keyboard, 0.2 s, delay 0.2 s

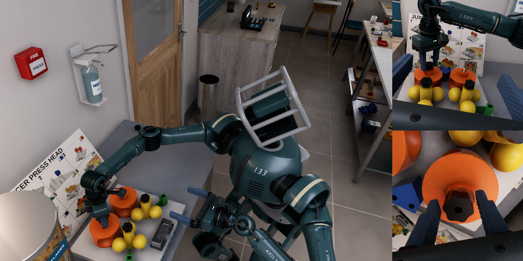R -301 943 653, 0 100 2, 43 2 -90, 46. L -10 776 607, -90 7 44, 44 7 89, 110. Base. Camera 1078, 3 62 78, 100 -4 0

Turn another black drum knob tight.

R> q1 x43
